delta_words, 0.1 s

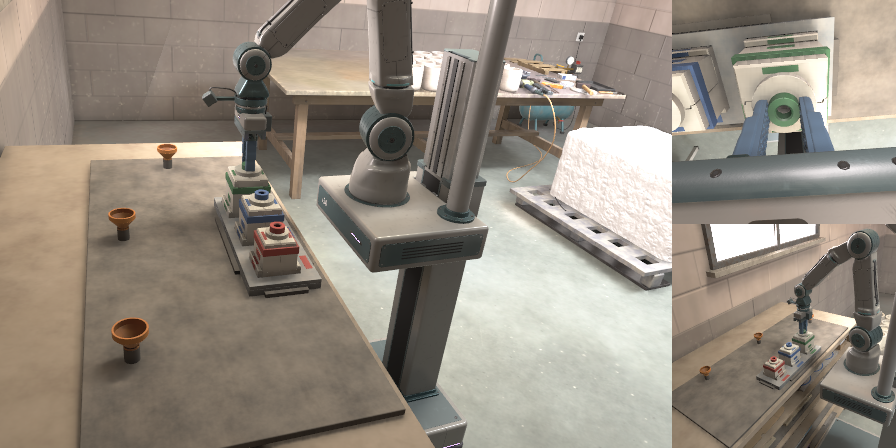R -149 467 1184, 0 100 -1, -34 1 94, 27. Base. Camera 614, 5 45 89, 99 -10 0

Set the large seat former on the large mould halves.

R down 1 open 12 B500500500
